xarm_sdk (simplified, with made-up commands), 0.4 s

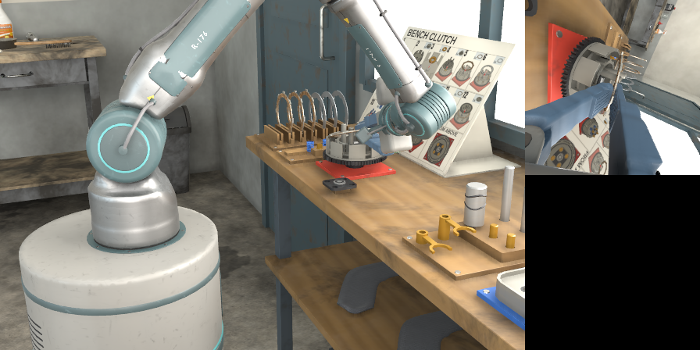R 541 9 90, 18 92 -35, 6 35 94, 2. Base. Camera -291 -1059 437, 46 83 -31, 87 -49 -3
arm.set_servo_cartesian([541.5, 8.9, 90.1, 110.5, 0.2, 169.3])
arm.set_gripper_position(16)
base.move(0.0, 0.0, 0.0)

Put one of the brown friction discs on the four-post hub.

arm.set_servo_cartesian([540.9, 10.6, 89.2, 110.5, 0.2, 169.3])
arm.set_gripper_position(0)
